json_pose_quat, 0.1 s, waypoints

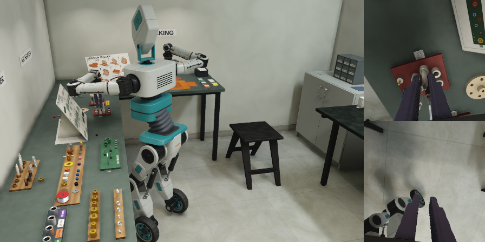R 242 -498 182, -6 6 -100, -70 -71 0, 19. L 498 23 76, 15 -20 -97, 81 58 0, 16. Base. Camera -1164 1577 899, 48 -78 -39, -85 -53 1
{"right": {"position": [0.242, -0.498, 0.182], "rotation": [0.017, -0.924, 0.381, 0.038], "gripper": 0.019}, "left": {"position": [0.498, 0.023, 0.076], "rotation": [0.111, 0.454, 0.882, -0.056], "gripper": 0.016}, "base": [0.000, 0.000, 0.000]}

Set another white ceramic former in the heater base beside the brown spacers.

{"right": {"position": [0.242, -0.497, 0.182], "rotation": [0.017, -0.924, 0.381, 0.037]}, "left": {"position": [0.498, 0.024, 0.096], "rotation": [0.111, 0.450, 0.884, -0.056]}}
